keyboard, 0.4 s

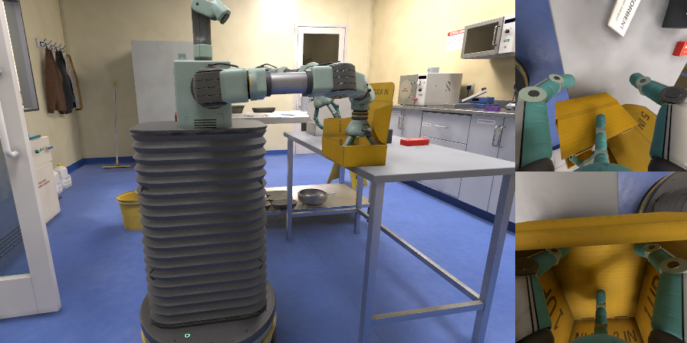R 379 254 1180, -1 100 1, -89 -2 45, 106, tips 0 -60 146, 53 30 146, -53 30 147. L 343 140 1441, 43 90 4, 67 -35 65, 88, tips 0 55 147, 44 -26 147, -43 -25 147. Base. Camera 1071, 0 25 97, 100 1 0

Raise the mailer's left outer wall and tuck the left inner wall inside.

R> x3 thumb 0 0 1 index -1 0 0 L> d11 f5 s30 i1 l4 x25 middle -1 0 0
